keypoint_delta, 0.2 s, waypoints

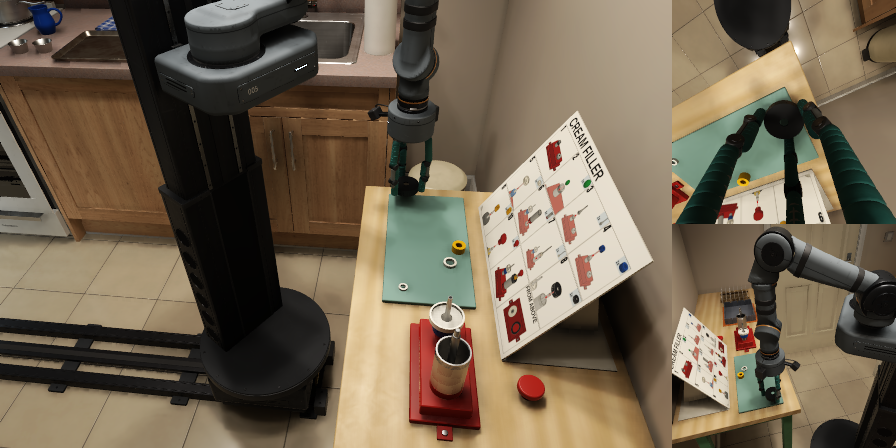R 148 697 935, 0 100 0, -16 0 99, 59. Base. Camera 1615, -2 66 75, 100 2 0

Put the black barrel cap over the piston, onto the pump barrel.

R501497500498500505500500495 B500500500
